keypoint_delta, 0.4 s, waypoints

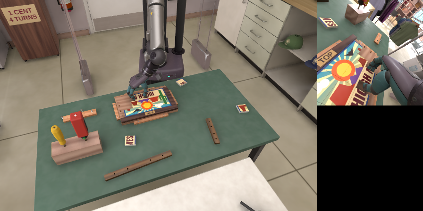R -107 794 825, 0 100 0, -94 0 -33, 43, tips 14 16 124, 23 75 126, 6 75 125, -10 43 56, -22 42 51. Base. Camera 1675, 0 73 69, 100 0 0

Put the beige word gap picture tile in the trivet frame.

R492499497519495508505503503t500495500i500505500m500505500r500500500l500500500 B500500500
